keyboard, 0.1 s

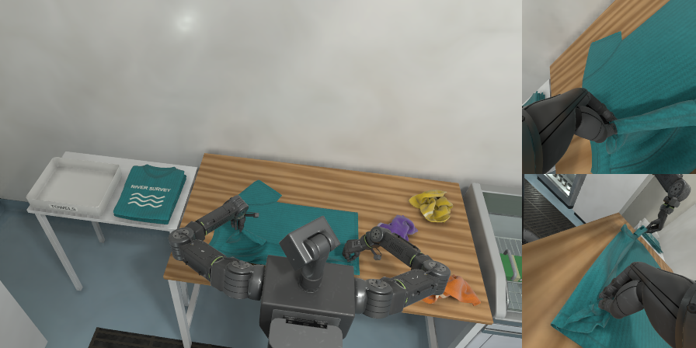R 433 1588 1034, 0 100 1, -99 0 14, 0, tips 13 30 104, 19 41 105, 7 41 105, -11 38 102, -24 40 92. L -39 1545 1153, -1 95 -32, -1 -32 -95, 0, tips 13 -32 104, 18 -43 106, 3 -41 105, -10 -39 102, -24 -40 92. Base. Camera 1651, 2 72 69, 100 -3 0

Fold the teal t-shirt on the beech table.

R> d1 f3 w4 L> d1 f7 w6
